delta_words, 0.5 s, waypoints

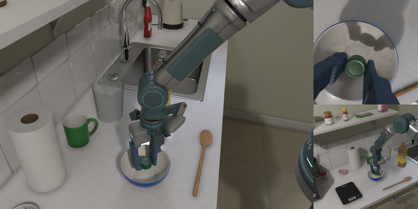R 9 594 537, 1 100 1, 89 -1 46, 35. Camera 1573, 3 59 81, 100 -4 0

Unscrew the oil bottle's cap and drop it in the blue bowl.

R down 48 tipaway 0 close 9
